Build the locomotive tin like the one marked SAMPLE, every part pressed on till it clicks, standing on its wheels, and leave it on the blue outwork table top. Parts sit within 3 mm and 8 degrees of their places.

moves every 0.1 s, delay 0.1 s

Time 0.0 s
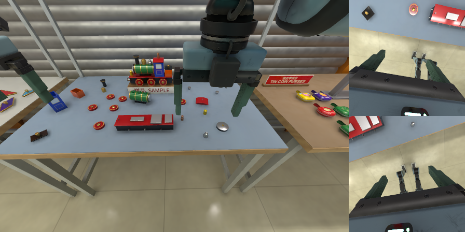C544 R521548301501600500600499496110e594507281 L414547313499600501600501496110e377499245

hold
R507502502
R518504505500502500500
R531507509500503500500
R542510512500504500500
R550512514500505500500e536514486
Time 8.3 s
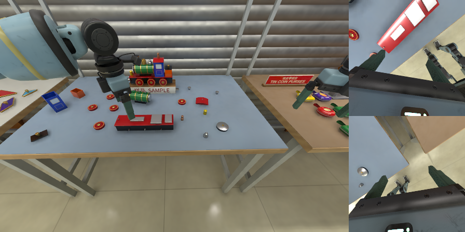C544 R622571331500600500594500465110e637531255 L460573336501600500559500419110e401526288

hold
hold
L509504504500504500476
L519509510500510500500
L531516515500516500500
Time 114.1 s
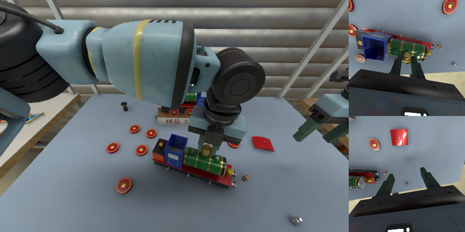C544 R597572302500600500600500496070e644532241 L526579299500600499595500467024e451517295

L500500500
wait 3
L499501500
L499502500
L499503500
L499504500
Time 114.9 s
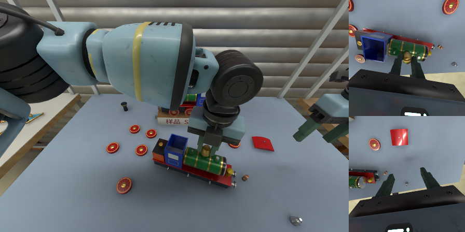C544 R597572302500600500600500496070e644532241 L526580299500600500594500467024e450517295

L500504500
L500504499
L500504499
L500504500
hold
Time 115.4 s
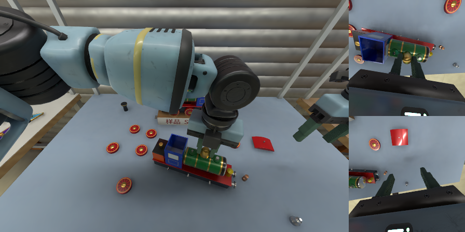C544 R597572302500600500600500496070e644532241 L526582299500600500594500467024e450518296

L500501500
hold
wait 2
L500502500
L500504500
L500506500
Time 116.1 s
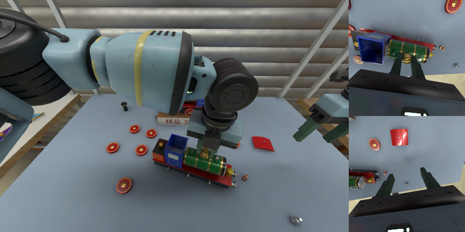C544 R597572302500600500600500496070e644532241 L526583299500600500595500467024e450519296

L500508500500500500500e501500500
L500510500
L500512500
L500515500
L500516500
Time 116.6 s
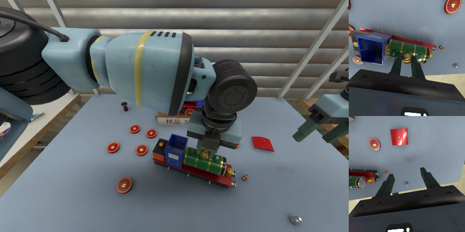C543 R597572302500600500600500496070e644532241 L526584299500600500595500468024e451518296

L500516500
L500515500
L500510500
L500505500
L500501500
L500498500
hold
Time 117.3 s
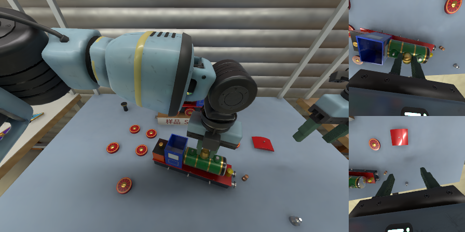C544 R597572302500600500600500496070e644532241 L526584299500600500595500468024e450519296

hold
L499498500
hold
hold
hold
L500501500500500500516
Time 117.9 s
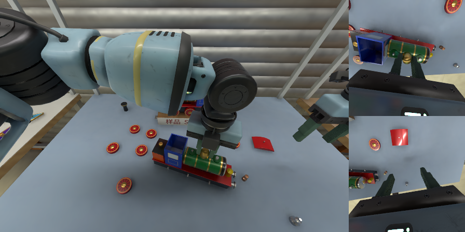C544 R597572302500600500600500496070e644532241 L526583299500600500595500467024e450519296

L500502500
L500502500
hold
hold
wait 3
L500488501
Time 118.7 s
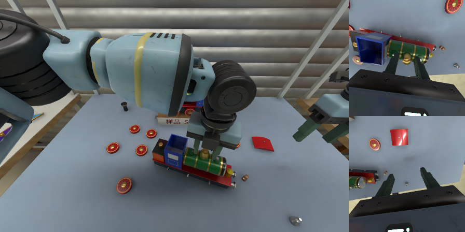C544 R597572302500600500600500496070e644532241 L526584299500600500595500467040e450519296

L497477503
L484477513e484488497
L469485524
L459494532500499500500
L455501536
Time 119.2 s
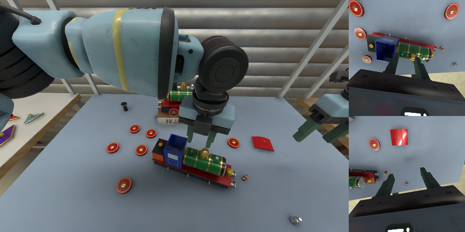C544 R597572302500600500600500496070e644532241 L519575304500600500595500467040e443515295

L454505537
L455506537e466507498
L455507536e469505496
L454508537
L455510536
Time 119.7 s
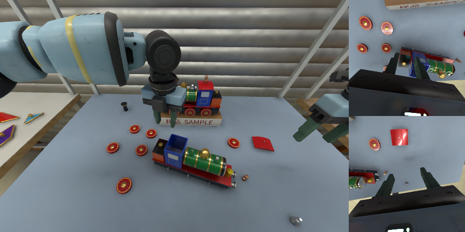C544 R597572302500600500600500496070e644532241 L494577324500600500595500468040e423519295

L455510536500499500500
L455510536
L455510536e485509497
L455511536e490509499
L456511537e493509499
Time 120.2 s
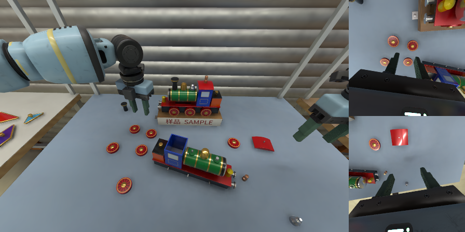C544 R597572302500600500600500496070e644532241 L469583344501600499595499469040e412526293

L455511537501499501500
L455511536
L457512535
L461511532
L470508525
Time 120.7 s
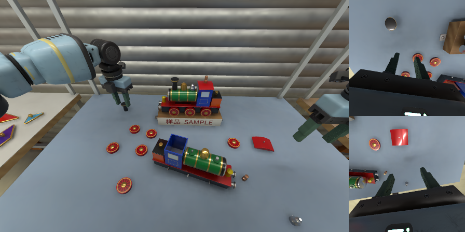C544 R597572302500600500600500496070e644532241 L444589363500600500595500470040e411533294

L480505518
L490503510
hold
hold
L500500500
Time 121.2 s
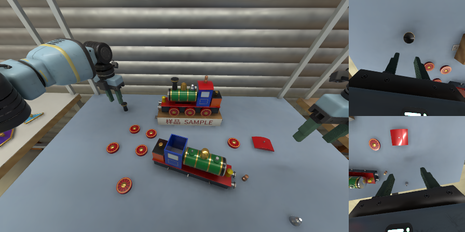C544 R597572302500600500600500496070e644532241 L434592371500600500595500470040e416537297

hold
B509498500
B522495499
B530493499
B526494500
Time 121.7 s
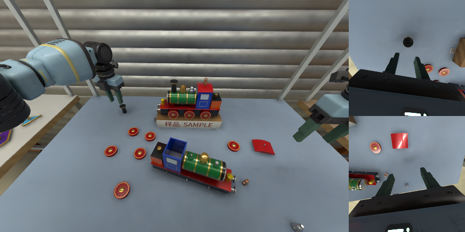C543 R597572302500600500600500496070e643532240 L434592372500600501595500470040e416537296

B513497500
hold
hold
hold
hold
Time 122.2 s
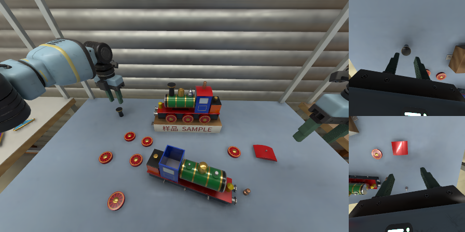C543 R597572302500600500600500496070e644532242 L434592372500600500595500470040e416537297

hold
hold
hold
hold
hold
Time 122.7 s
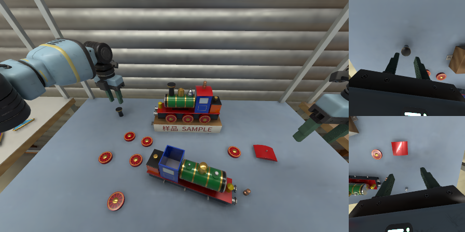C544 R597572302500600500600500496070e644532241 L434592371500600500595500470040e416537297

L499510500500500500510
L499518499
L499514500
hold
L500500500
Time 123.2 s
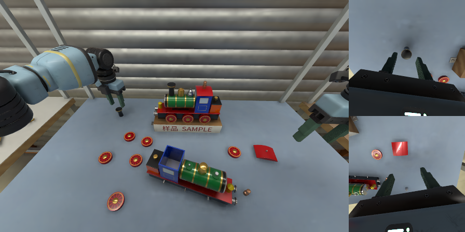C544 R597572302500600500600500496070e644532241 L434597371500600500595500470050e415539297

hold
hold
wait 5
L499509499
L498518498
L498522499
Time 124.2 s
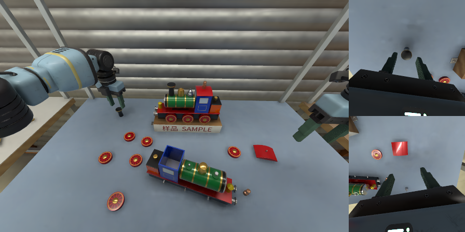C544 R597572302500600500600500496070e644532241 L433600371499600500595501470050e415540297

L499518500
L501510500
L501503500
hold
hold
L500500500500500500460
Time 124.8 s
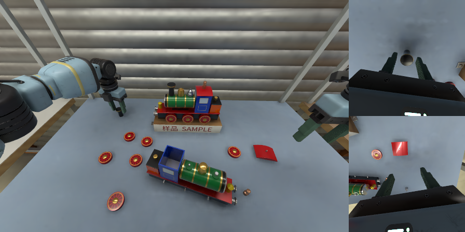C544 R597572302500600500600500496070e644532241 L433606371499600500595501470050e415544297

L500500500500500500460
L500500500500500500460
L499500500500500500465
hold
L500500500
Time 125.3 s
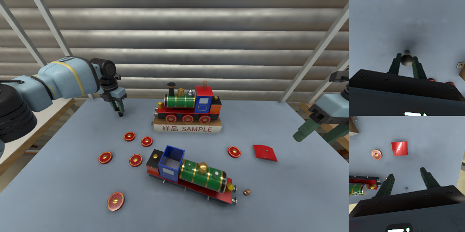C544 R597572302500600500600500496070e644532241 L433606371499600500595501470030e414544297

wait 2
L504490497
L509481492
L520476482e487481495
L531477472e484479492
L537477466499501500500e487480493
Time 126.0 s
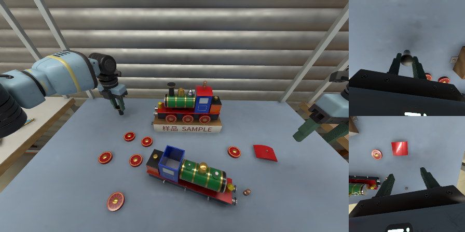C544 R597572302500600500600500496070e644532241 L438600367499600500595501470030e411539295

L538478465
L540479464
L541479463
L541479464
L541480464e509483500
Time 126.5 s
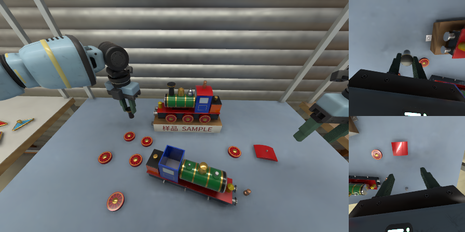C544 R597572302500600500600500496070e644531241 L459587348499600500595501469030e407530292

L541481464
L541482464
L541484464
L541483464500501499500e520485502
L541483463e525483502
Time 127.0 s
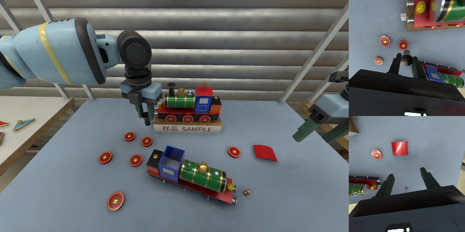C544 R597573302500600500600500496070e644532241 L481577329499600500595501469030e414523293

L541484463e527485502
L541486464e530487502
L541487464499501500500e533487501
L542488463e534488500
L542489463e537487498
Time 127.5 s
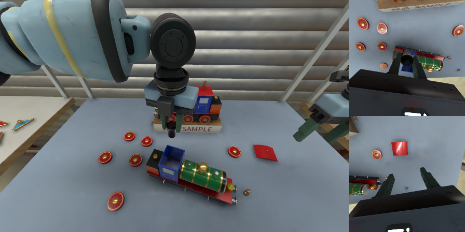C544 R597572302500600500600500496070e644532241 L504569308500600500595500467030e429514294

L542493463
L542497463
L538507466
L531516472
L518521484e519505499
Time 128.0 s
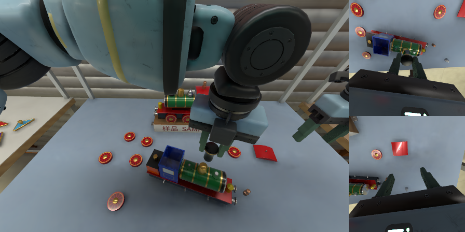C544 R597573302500600500600500496070e644532241 L527567289499600500594501467030e451510292

L506521495
L500513500
L499504500
hold
hold
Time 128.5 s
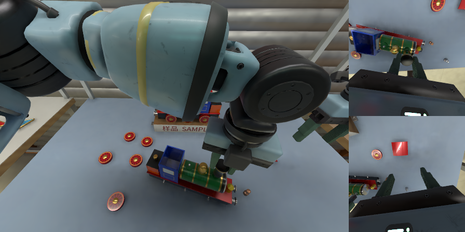C544 R597572302500600500600500496070e644532241 L532575284500600499594500467030e456513292

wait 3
L500500501
L500501502
L500502502
L500503501
L500504500
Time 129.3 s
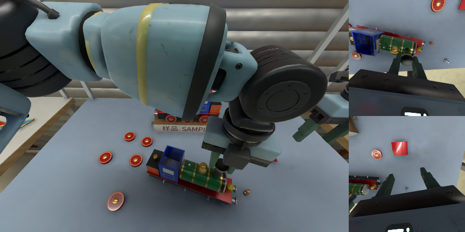C544 R597572302500600500600500496070e644532241 L532575285500600499594500467030e456513293

L500505500
L500505500
L500504500
hold
hold
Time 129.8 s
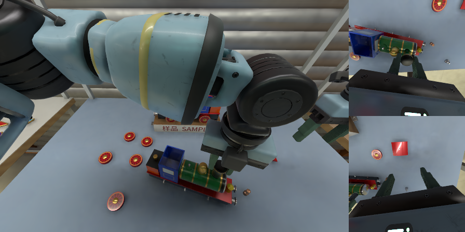C544 R597572302500600500600500496070e644532241 L532577285500600499594500467030e456514293

hold
L500502500
L500504500
L500505500
L500507500
L500509500
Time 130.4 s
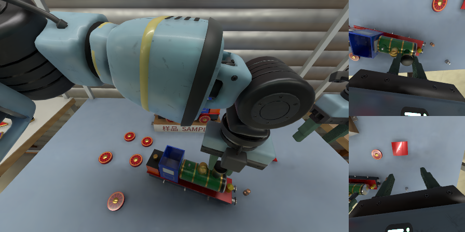C544 R597572302500600500600500496070e644532241 L532578285500600500594500467030e456515294

L500511500
L500513500
L500515500
L500515500
L500514500
L500509500
L500504500
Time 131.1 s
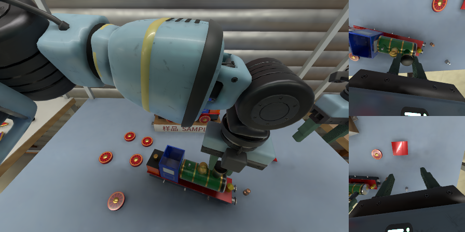C544 R597572302500600500600500496070e644532241 L532578285500600500594500467030e457515294

L500500500500501500500
L500497500
hold
hold
L499498500
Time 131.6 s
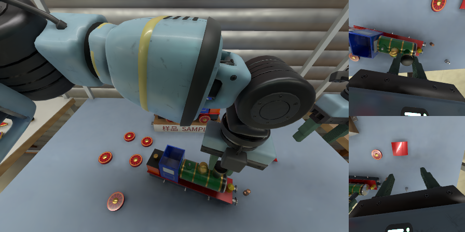C544 R597572302500600500600500496070e644532241 L532578285501600500594499466030e456515293

hold
hold
hold
L500501500500500501516
L500502500
L500502500
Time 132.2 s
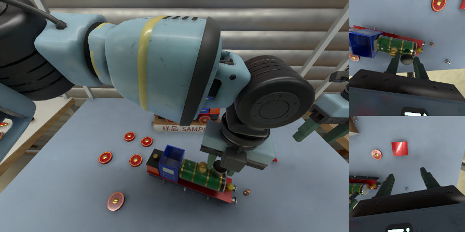C544 R597572302500600500600500496070e644532241 L532578285500600500594500466044e456515294

hold
hold
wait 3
L499490501501500500500e498490496
L495480503503500499500
L482480513509500497500
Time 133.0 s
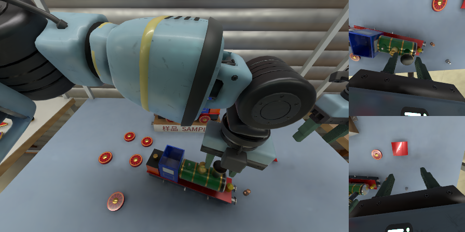C544 R597572302500600500600500496070e644532241 L531577285500600500594500466046e456513293

L467487523514500495500
L458492529517500494500
L455494531518500493500
L455495531519500493500e442500494
L455496530519500493500e443510494
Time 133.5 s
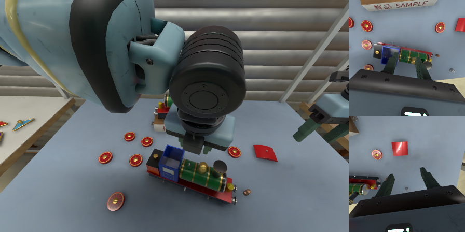C544 R597572302500600500600500496070e644532241 L514569297509596526594500466046e434506291

L458497528518500494500e446513492
L461497526516500495500e451511488
L470498520513500496500e462509488
L480498514509500497500
L490499507
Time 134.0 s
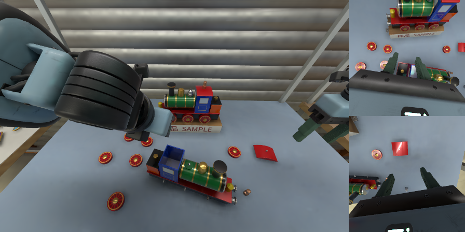C544 R597572302500600500600500496070e644532241 L492568312519581555594500466046e406512285

L497500502501500500500
hold
hold
L500500500 B499500500
B491497500
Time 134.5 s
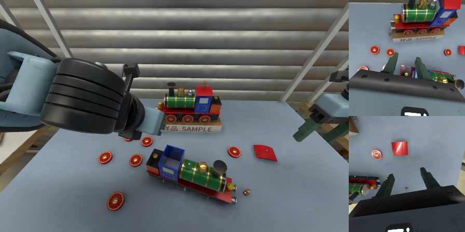C544 R597572302500600500600500496070e644532241 L490567313520579558594500466046e403513284

B477493500
B463488500
B454485500
B450484500
B454486500
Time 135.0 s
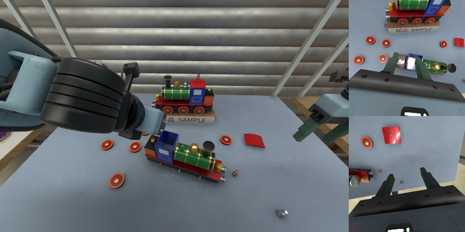C544 R597572302500600500600500496070e643532244 L489567313520579558594500466046e402513287

B464489500
B478493500
hold
hold
hold
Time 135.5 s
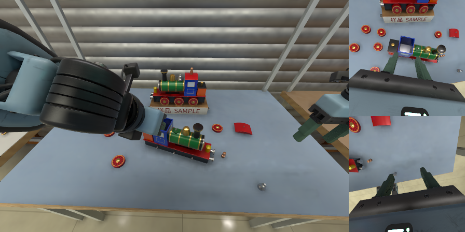C543 R597572302500600500600500496070e644532241 L489567313520579558594501467046e403513285

hold
hold
hold
hold
L500508501500500500524
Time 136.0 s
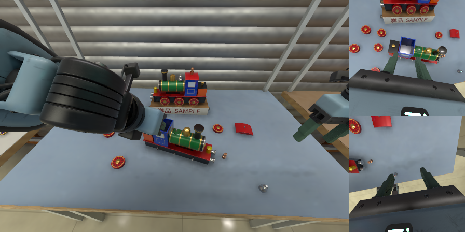C544 R597572302500600500600500496070e644532241 L490567313520579558594500466046e403513284

L500517501
L500524502
L500525504
L501521506
L502515507
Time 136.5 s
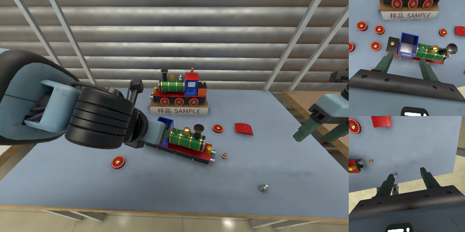C544 R597572302500600500600500496070e644532241 L490576315520579558594501467070e403519287

L502508505e502501502
Le501498500
hold
hold
hold
L502506505500500499500
